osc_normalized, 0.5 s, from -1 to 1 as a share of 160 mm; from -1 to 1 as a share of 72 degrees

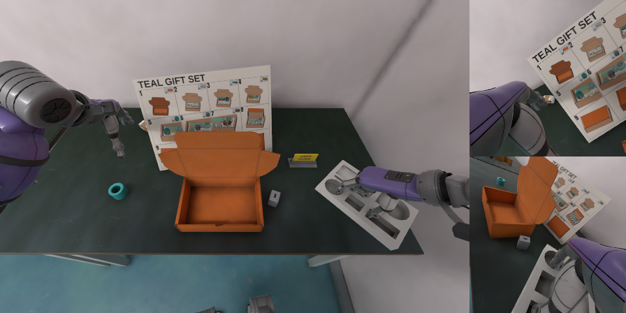R 272 -339 128, -4 7 -100, 87 49 0, 39, tips 16 11 125, 16 84 125, 6 44 63, -10 43 55. L 534 203 206, 0 0 -100, -100 0 0, 96, tips 15 12 123, 21 -106 124, 4 -106 125, -13 -107 122. Base. Head -11 53. Camera 159 -14 555, 58 -12 -80, -20 -98 0

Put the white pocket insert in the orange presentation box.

[0.015, 0.396, -0.040, -0.001, -0.007, 0.349, 0.51, 0.000, 0.000, 0.000, 0.000, 0.000, 0.000, 0.000, 0.000, 0.000, 0.000, 0.000, 0.000, 0.000, 0.000, 0.000, 0.000, 0.000, 0.000, -1.00, 0.000, 0.000, 0.000, 0.000, 0.000, 0.000, 0.000, 0.000, 0.000, 0.000, 0.000, 0.000, 0.000, 0.000, 0.000, 0.000, 0.000]
